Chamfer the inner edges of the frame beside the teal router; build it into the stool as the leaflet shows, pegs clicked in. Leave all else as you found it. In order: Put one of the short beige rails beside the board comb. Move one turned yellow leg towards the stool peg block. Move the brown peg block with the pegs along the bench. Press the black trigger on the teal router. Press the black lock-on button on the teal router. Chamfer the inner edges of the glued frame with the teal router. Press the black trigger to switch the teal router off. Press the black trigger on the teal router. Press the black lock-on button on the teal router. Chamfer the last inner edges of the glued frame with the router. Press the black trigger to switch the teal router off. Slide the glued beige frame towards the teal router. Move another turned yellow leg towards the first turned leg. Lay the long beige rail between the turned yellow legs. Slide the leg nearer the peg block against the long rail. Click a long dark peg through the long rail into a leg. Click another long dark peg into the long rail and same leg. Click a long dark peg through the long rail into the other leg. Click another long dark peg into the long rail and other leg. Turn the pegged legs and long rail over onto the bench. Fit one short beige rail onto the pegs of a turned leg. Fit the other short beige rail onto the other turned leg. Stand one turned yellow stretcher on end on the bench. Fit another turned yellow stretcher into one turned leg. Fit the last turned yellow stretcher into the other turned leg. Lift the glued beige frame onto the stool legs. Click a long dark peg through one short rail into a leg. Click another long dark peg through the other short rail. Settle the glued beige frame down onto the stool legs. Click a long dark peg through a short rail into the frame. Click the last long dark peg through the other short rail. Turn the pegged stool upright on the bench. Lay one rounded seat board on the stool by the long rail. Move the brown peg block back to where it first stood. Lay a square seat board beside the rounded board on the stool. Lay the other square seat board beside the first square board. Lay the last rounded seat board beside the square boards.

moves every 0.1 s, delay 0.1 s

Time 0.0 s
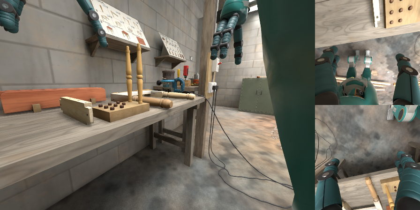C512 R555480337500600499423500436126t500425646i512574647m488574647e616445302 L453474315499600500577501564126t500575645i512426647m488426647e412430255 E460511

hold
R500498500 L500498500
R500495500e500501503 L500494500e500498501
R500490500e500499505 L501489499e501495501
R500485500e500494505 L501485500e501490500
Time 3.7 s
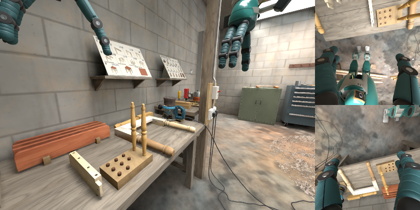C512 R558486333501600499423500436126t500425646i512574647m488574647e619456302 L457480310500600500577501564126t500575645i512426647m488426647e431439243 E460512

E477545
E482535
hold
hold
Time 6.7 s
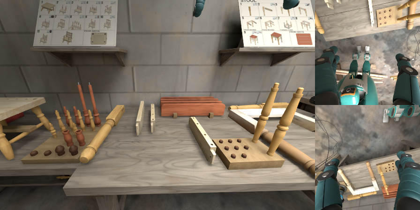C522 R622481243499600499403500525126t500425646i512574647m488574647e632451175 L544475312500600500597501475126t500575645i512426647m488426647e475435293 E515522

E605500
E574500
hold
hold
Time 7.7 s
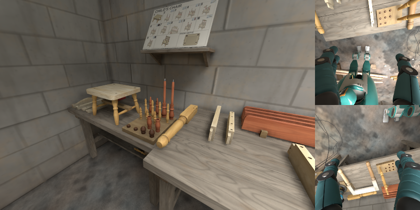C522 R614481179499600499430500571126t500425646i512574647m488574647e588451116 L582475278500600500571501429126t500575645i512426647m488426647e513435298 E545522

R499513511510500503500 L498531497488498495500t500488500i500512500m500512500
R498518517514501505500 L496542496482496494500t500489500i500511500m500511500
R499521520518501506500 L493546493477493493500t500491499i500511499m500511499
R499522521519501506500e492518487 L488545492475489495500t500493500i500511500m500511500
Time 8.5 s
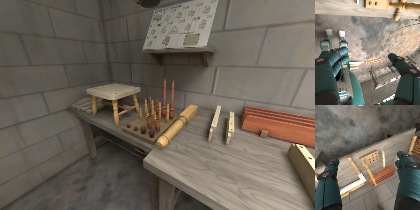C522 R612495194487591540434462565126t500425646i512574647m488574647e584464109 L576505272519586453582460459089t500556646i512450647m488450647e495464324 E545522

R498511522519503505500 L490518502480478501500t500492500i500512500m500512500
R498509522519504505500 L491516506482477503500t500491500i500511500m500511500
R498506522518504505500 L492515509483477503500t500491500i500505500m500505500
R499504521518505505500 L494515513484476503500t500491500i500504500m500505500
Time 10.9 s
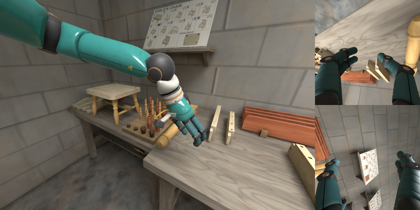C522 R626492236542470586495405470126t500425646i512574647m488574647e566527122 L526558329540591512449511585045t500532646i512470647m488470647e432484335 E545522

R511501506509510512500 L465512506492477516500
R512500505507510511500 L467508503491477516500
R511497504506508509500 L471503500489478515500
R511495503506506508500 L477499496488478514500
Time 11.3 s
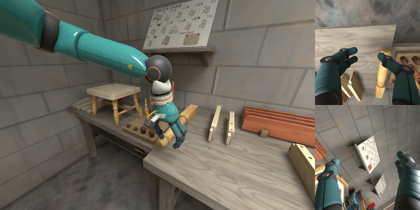C522 R632492238560468573505410456126t500425646i512574647m488574647e570528127 L509563331513599510420505560045t500532646i512470647m488470647e431483335 E545522

R511492502505505506500 L483496493487478513500
R513487499504504504500e512495507 L491492490485477511500
R513484497504504502500e512493505 L498488489485479509500e510494503
R510487497503503500500e508496504 L503489490489486506500e516476506
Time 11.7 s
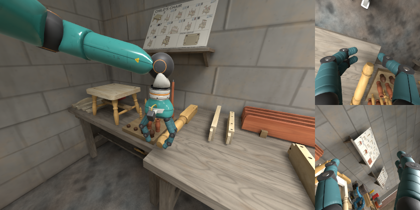C522 R637488239568468566510415449126t500425646i512574647m488574647e575528132 L501562328494599490404497529045t500532646i512470647m488470647e433483335 E545522

R506491498502501499500 L503493494493491503500e518461507
R505493498 L502494497494492502500e517461505
R503494498501501500500 L502494498496493502500e513472502
R501496499 L501497499498497501500e507486500
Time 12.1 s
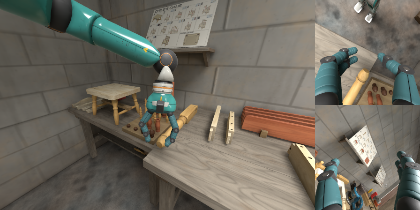C522 R640484238570466563508417445126t500425646i512574647m488574647e578526133 L502558325491596475401493512045t500532646i512470647m488470647e440469338 E545522

hold
hold
hold
B501500498
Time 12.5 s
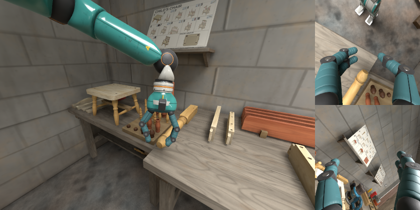C522 R641483237571465562508417445126t500425646i512574647m488574647e578526133 L502557324490596473401493510045t500532646i512470647m488470647e442466338 E545522

B504500491
B510499479
B516498466
B521498454
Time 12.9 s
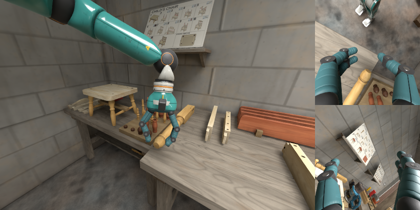C522 R641483237570465562507417445126t500425646i512574647m488574647e578526134 L502557324491596474401493510045t500532646i512470647m488470647e442466338 E545522

B525497444
B529497437
B532496432
B534495427
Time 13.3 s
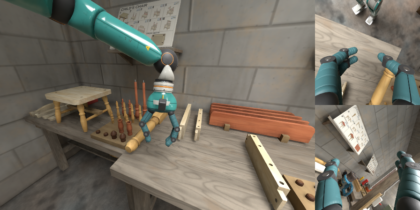C522 R641483237570465562508417445126t500425646i512574647m488574647e578526133 L502557324490596474401493510045t500532646i512470647m488470647e442466338 E545522

B534495425
B533496427
B532496429
B530496435
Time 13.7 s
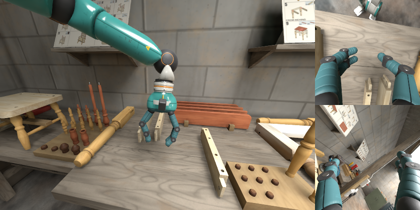C522 R641483237570466562508417445126t500425646i512574647m488574647e578526133 L502557324490596473401493510045t500532646i512470647m488470647e442466337 E545522

B527497442
B523497449
B518498459
B513499471
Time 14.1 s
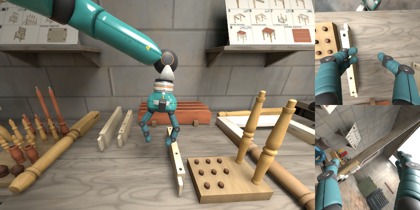C522 R641483237570466562508417445126t500425646i512574647m488574647e578526133 L502557324490596473401493510045t500532646i512470647m488470647e442466337 E545522

B507499484
hold
hold
hold
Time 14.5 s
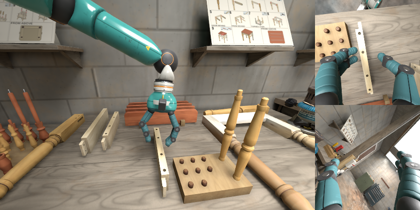C522 R641483237570466562508417445126t500425646i512574647m488574647e578526133 L502557324490596473401493510045t500532646i512470647m488470647e442466337 E545522

hold
hold
hold
hold
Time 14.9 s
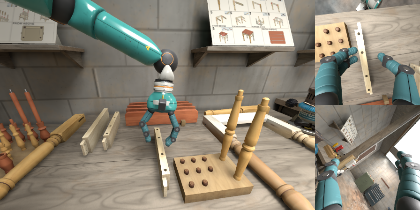C522 R641483237570465562508417445126t500425646i512574647m488574647e578526133 L502557324490596474401493510045t500532646i512470647m488470647e442466337 E545522

L513503500498497493500
L528507502496494486500
L540510505495492480500
L548509510496490476500
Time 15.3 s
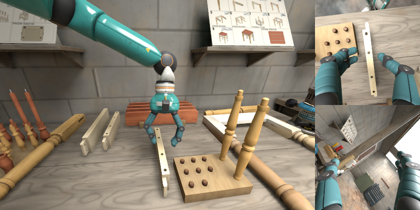C522 R641483237570465562508417445126t500425646i512574647m488574647e578526133 L508559324501595470400503506045t500532646i512470647m488470647e442468338 E545522

L548506518498488475500
L547503526501486474500
L542499534505485476500
L536496539508485478500
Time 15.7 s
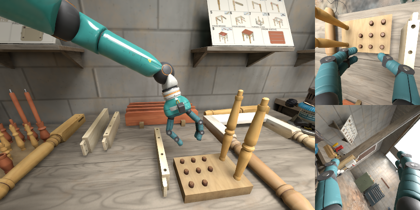C522 R641483237570465562508417445126t500425646i512574647m488574647e578526133 L530562332541587471409539488045t500532646i512469647m488470647e441477337 E545522

L529494544511484481500
L522494547512484484500
L513494538510487489500
L506496525508491494500e510483503
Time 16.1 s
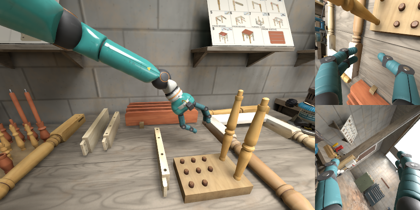C522 R641483237570465562508417445126t500425646i512574647m488574647e578526133 L544559351568573496428566477045t500532646i512469647m488470647e441481336 E545522

L504496520507493495500e520469504
L502497520506493496500e525467503
L501497522506493497500
L499497525507492498500e528474500
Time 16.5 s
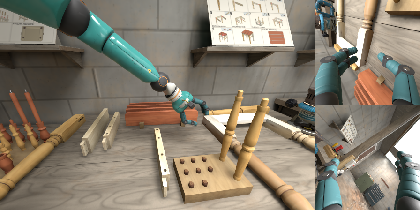C522 R641483237570465562508417445126t500425646i512574647m488574647e578526134 L547558361573567511437574476045t500532646i512469647m488470647e448472338 E545522

L496496531510489498500e529476498
L493495536511487499500e524483497
L489495538512486502500e520487496
L480499540513483506500e522488496
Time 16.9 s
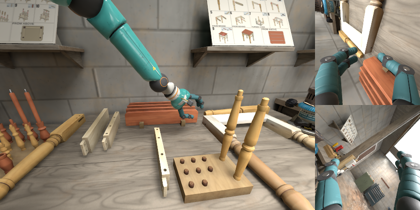C522 R641483237570465562508417445126t500425646i512574647m488574647e578526134 L545555375573561531443579477045t500532646i512469647m488470647e459462337 E545522

L474502534511483510500e523486495
L472506520506486514500e524484493
L477507501499492516500e519482493
L484508482493498515500e509483495
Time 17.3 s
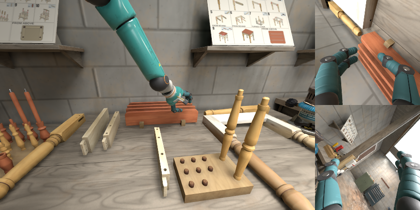C522 R641483237570465562508417445126t500425646i512574647m488574647e578526133 L535556389554563555438574475045t500532646i512470647m488470647e468456335 E545522

L495507466488505511500e502484497
L507499455486511507500e499481496
L514494450486514503500e499482496
L517489452487515500500e496484497
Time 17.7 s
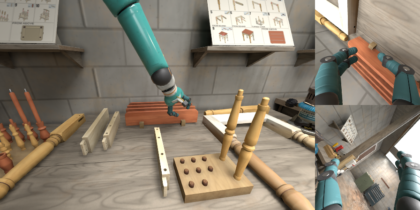C522 R641483237570465562508417445126t500425646i512574647m488574647e578526133 L532558376545579541424558470045t500532646i512470647m488470647e469449333 E545522

L510494462490512501500e499490498
L502497478495507504500e502492497
L496502489498503506500e503496498
L494504491498502507500e503496498
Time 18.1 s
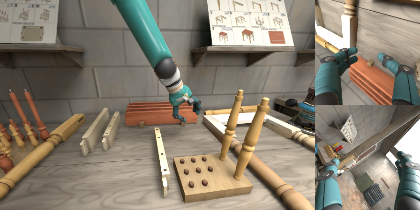C522 R641483237570465562508417445126t500425646i512574647m488574647e578526134 L536555360548585523418552476045t500532646i512469647m488470647e469444332 E545522

L492505491498502508500e503498499
L493502491498502507500e503496498
L493503491498503507500e505497498
L493503491499503507500e506497497
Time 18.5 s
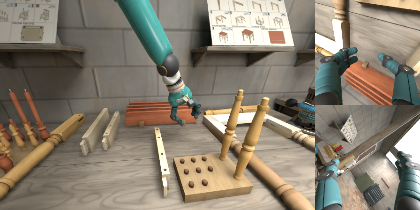C522 R641483237570465562508417445126t500425646i512574647m488574647e578526133 L533556356540590519413543477045t500532646i512470647m488470647e470442331 E545522

L488505488497503509500e502499499
L481504484494505512500e489503504
L475506480492506515500e480510508
L471502478489507515500e472515510
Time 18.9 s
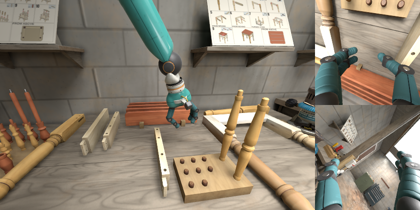C522 R641483237571466562508417445126t500425646i512574647m488574647e578526133 L527558350527595513406529480045t500532646i512469647m488470647e469442332 E545522

L464500476484508515500e464520511
L460498477480508514500e465520509
L467494484481505508500
L479494490485502503500
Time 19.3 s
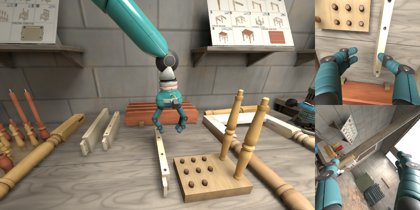C522 R641483237570465562508417445126t500425646i512574647m488574647e578526133 L511559340505599489401504488045t500532646i512469647m488470647e455449336 E545522

L490498495492501501500
hold
hold
hold
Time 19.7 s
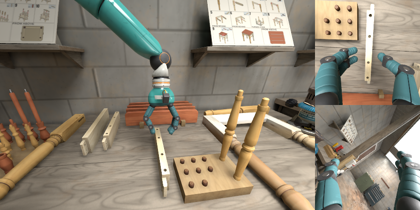C522 R641483237570465562508417445126t500425646i512574647m488574647e578526133 L506557337502597475401500490045t500532646i512469647m488470647e450452336 E545522

E496505
E483522
E468542
E461551
E469540
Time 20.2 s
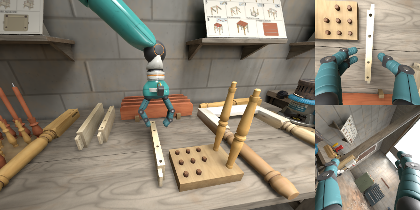C527 R640481246567465566511417445126t500425646i512574647m488574647e583524139 L499555337504597476401500484045t500532646i512469647m488470647e443450333 E542526

hold
hold
hold
hold
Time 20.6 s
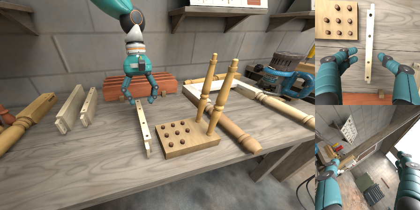C534 R637478261559465573517417447126t500425646i512574647m488574647e592521149 L487552338506597476404500473045t500532646i512469647m488470647e432447328 E536534

hold
hold
L499509499
L497518497500499500500
L496524496
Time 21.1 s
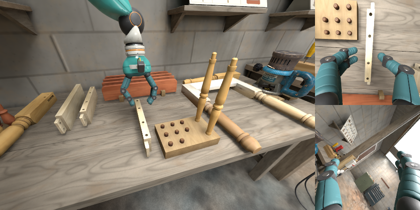C535 R637478262559465573517417447126t500425646i512574647m488574647e592521149 L487555337506597476404500473045t500532646i512469647m488470647e432447328 E535534

L497527496501499499500
L498524497e507512503
L499519499e508509502
L500516500500500500500
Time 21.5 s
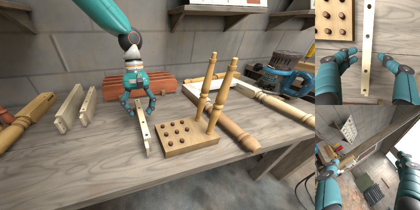C535 R637478262559465573517417447126t500425646i512574647m488574647e592521149 L485565336507597477404500472045t500532646i512469647m488470647e434453329 E535534

L500515500
L500513499
L500509500
L500505500
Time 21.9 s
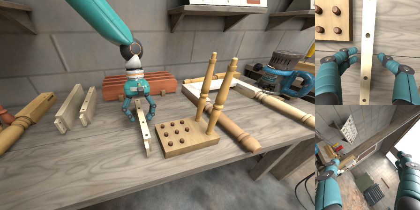C535 R637478262559465573517417447126t500425646i512574647m488574647e592521149 L485571336507597477404500472045t500532646i512469647m488470647e437458330 E535534

hold
hold
L500500500
Lt500495500i500504500m500504500
Li500505500m500505500
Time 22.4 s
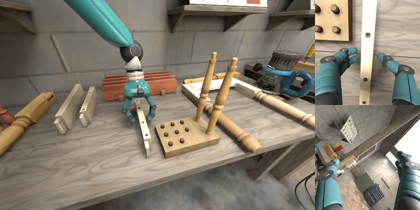C535 R637478262559465573517417447126t500425646i512574647m488574647e592521149 L485572336507597477404500472045t500532646i512470647m488470647e437459330 E535534

Lt500495500i500505500m500505500
Lt500495500i500505500m500505500
Lt500495500i500505500m500505500
Lt500495500i500505500m500505500
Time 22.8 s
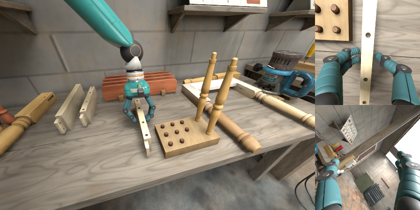C535 R637478262559465573517417447126t500425646i512574647m488574647e592521149 L485572336507597477404500472033t500526646i512476647m488476647e437459330 E535534

Lt500495500i500505500m500505500
Lt500495500i500505500m500505500
Lt500495500i500505500m500505500
Lt500495500i500505500m500505500
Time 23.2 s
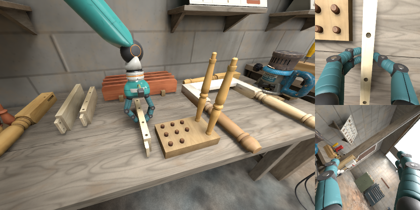C535 R637478262559465573517417447126t500425646i512574647m488574647e592521149 L485572336507597477404501472021t500519646i512481647m488481647e437459330 E535534

Lt500499500i500501500m500501500
Lt500488495i500509497m500509497
Lt500478489i500517493m500517493
Lt500471483i500523489m500524489
Lt500472484
